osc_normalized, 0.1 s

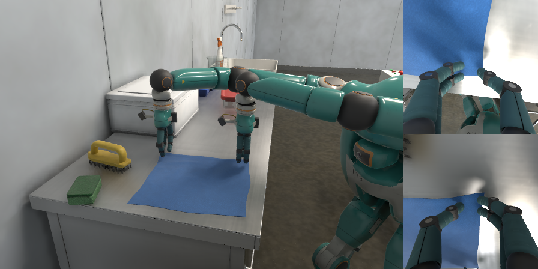R 635 -434 25, 1 1 -100, -62 -78 -2, 23, tips 0 -21 146, 12 20 146, -12 20 146. L 437 -260 28, 1 0 -100, -63 -77 0, 23, tips 0 20 146, 12 -20 146, -12 -20 146. Camera 982 408 462, -47 -79 -39, -86 51 0

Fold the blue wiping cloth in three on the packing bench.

[-0.004, -0.001, -0.024, 0.000, 0.000, 0.000, 0.62, 0.000, 0.000, 0.000, 0.000, 0.000, 0.000, 0.000, 0.000, 0.000, -0.003, 0.002, -0.023, 0.000, 0.000, 0.000, 0.62, 0.000, 0.000, 0.000, 0.000, 0.000, 0.000, 0.000, 0.000, 0.000]
